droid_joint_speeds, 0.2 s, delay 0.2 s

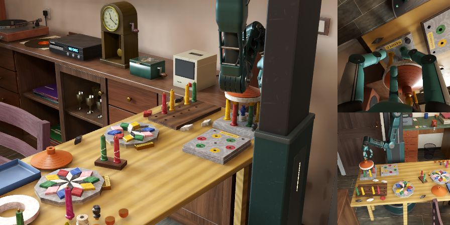R joints 80 7 114 -39 -104 -123, 71 -345 1011, 0 1 -100, 89 45 1, 40, tips 0 -28 152, 24 14 152, -25 14 152. Torso joints 834. Base. Camera -544 1320 1615, 50 -78 -37, -84 -54 0

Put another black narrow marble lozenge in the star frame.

[0.14, 0.29, -1.02, -0.06, 0.22, 0.89, 0.73, 0.000, 0.000, 0.000, 0.000, 0.000, 0.000, 0.000, 0.000, 0.000, 0.000, 0.000, 0.000, 0.00]
